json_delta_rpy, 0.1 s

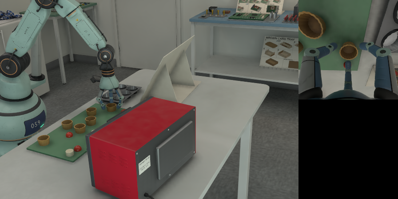R 380 148 789, 0 0 -100, 51 86 0, 63, tips 0 -40 147, 35 20 146, -34 19 146. Base. Camera 1295 -1247 1520, -42 82 -40, 90 43 -5

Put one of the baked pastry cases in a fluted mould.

{"arm": {"grip": 0.42, "thumb": {"thumb_x": 0.0, "thumb_y": 6.6, "thumb_z": 0.0}, "index": {"index_x": -4.8, "index_y": -2.9, "index_z": 0.0}, "middle": {"middle_x": 4.3, "middle_y": -2.5, "middle_z": -0.1}}}
